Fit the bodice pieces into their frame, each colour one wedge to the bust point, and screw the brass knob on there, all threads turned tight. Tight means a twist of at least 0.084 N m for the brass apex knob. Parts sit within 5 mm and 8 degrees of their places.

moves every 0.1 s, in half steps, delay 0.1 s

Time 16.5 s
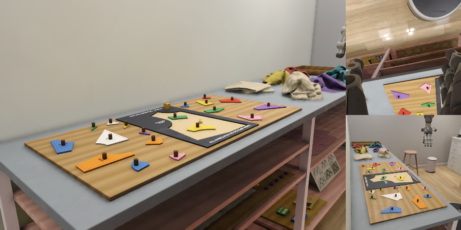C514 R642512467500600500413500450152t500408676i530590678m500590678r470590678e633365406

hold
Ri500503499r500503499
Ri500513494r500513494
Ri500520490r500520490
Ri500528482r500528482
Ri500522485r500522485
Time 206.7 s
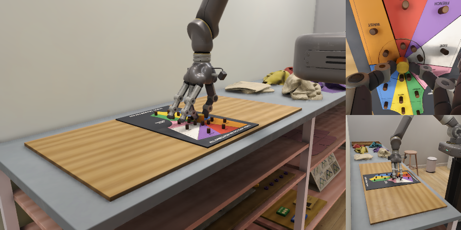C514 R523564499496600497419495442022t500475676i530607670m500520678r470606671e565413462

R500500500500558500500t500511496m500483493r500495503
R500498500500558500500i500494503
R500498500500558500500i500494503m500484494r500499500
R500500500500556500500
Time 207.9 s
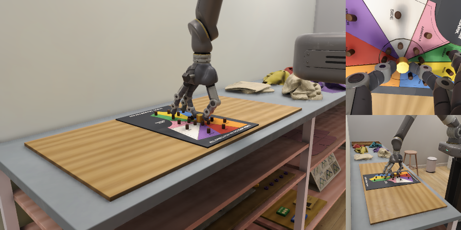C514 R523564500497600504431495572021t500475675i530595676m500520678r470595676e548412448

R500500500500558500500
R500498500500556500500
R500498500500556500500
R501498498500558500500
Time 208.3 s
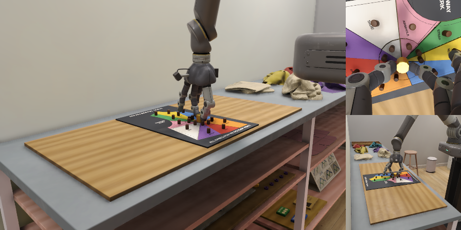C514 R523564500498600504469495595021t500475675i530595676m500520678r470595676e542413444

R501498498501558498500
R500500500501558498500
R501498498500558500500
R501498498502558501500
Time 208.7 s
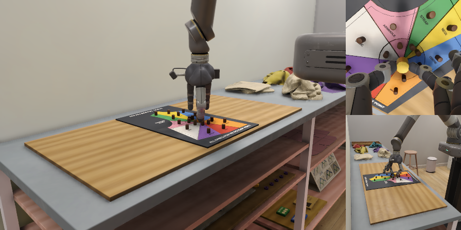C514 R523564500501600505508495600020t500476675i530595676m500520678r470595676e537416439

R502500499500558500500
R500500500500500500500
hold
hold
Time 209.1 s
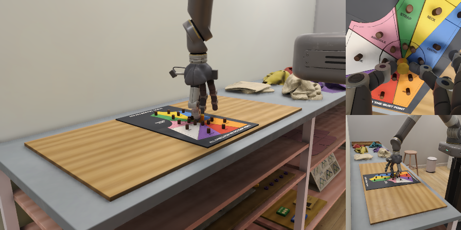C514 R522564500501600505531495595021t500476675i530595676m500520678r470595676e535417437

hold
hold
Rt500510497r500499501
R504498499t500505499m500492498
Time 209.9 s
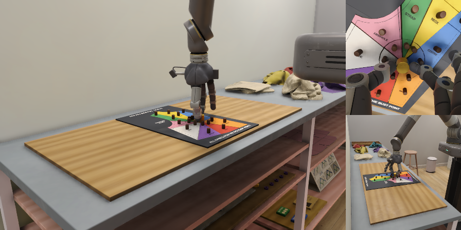C514 R523564500501600505531495595025t500474676i530595676m500522678r470595675e535417437

Rt500511497i500514492m500483494r500514493
R502500499t500513496i500494504m500482493r500492505
Ri500492506r500492506
R502500499500506500500i500492505r500492505
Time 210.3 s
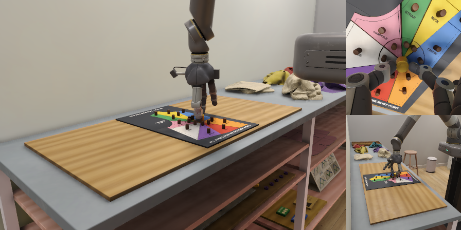C514 R523564500501600505530495595022t500475676i530611668m500520678r470610668e535416437

R502500499500514500500i500492505r500492505
R502500499500522500500i500492505r500492505
R502500499498526499500i500492504r500492505
R502500501498524499500r500493504
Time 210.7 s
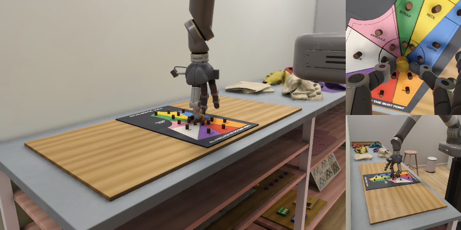C514 R523564500502600505541495591022t500475676i530604672m500520678r470603672e534417436

R502500501501520498500i500496502
R500500500502512499500i500495502
hold
hold
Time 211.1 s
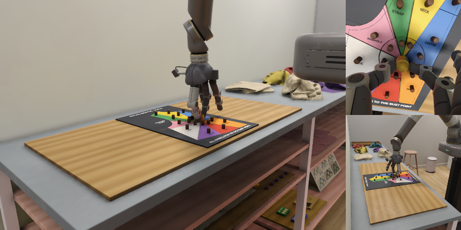C514 R524564499503600505552494585022t500475676i530598675m500520678r470598675e532419434

R499498502t500509497m500487496
R499498502500500500500t500503499i500501500m500496499
R499496502t500499500i500502499m500501500
R499494502500500500500t500498500m500502500
R499490502t500497500m500503500
R499484502t500501500m500500499
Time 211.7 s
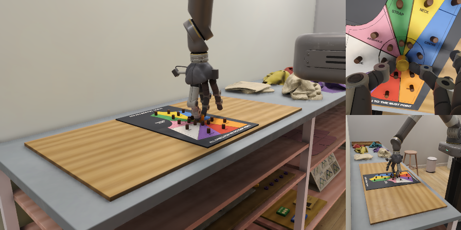C514 R524563500503600505551494586025t500473676i530597675m500521678r470598675e532418434

R502472501t500496500i500502499m500505500r500502499
R501456498t500488500i500513493m500514500r500514492
R501440498t500485500i500520488m500518501r500516490
R500428500i500519488m500514500r500515490
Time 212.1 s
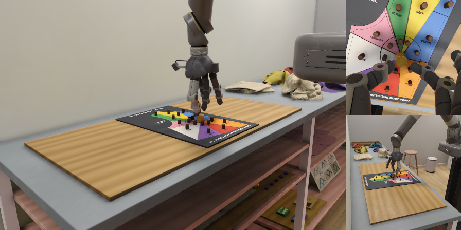C514 R524555500503600505551494586040t500466676i530604672m500530678r470605672e535412430

R500422500i500514490r500513491
R500424500i500509493r500512491
R500438500i500506495r500509493
R500454500
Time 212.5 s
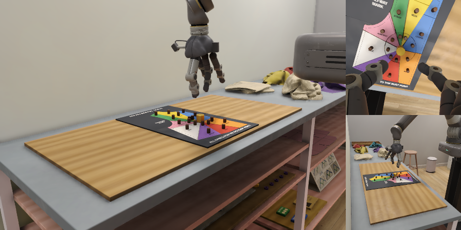C514 R524538500503600505552494586059t500457676i530622660m500540678r470621660e540404423

R499472502i500502498r500502498
R499484502
R500494500i500501499
Rr500503497
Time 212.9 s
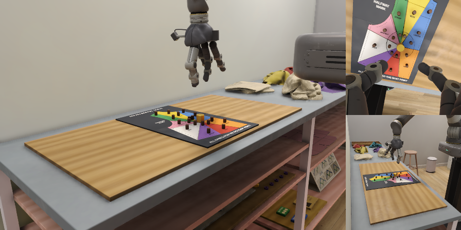C514 R524533500503600505552494586060t500457676i530624657m500540678r470623659e542402422

hold
hold
hold
hold
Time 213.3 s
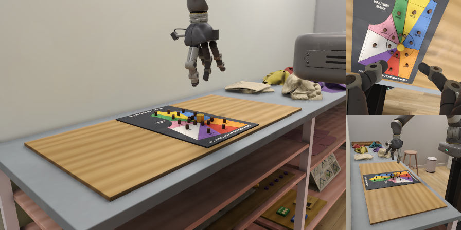C514 R524533500503600505552494586060t500457676i530624657m500540678r470622659e542402422

hold
hold
hold
hold
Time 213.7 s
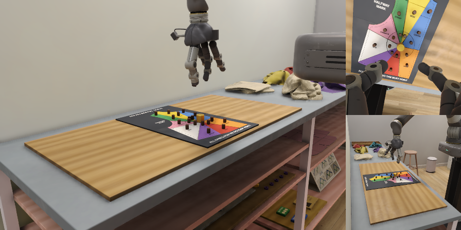C514 R524533500503600505552494586060t500457676i530624657m500540678r470622659e542402422

done
